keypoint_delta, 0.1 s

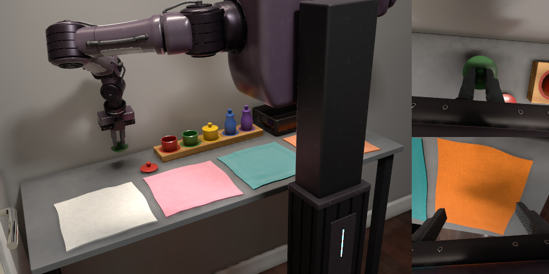R 400 492 1344, -5 100 -2, 77 5 64, 110. L -332 555 1255, -11 96 24, 90 0 43, 15. Base. Camera 646, -3 41 91, 100 7 0

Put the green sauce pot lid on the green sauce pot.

R500500500 L533486511497499499505499504 B500500500
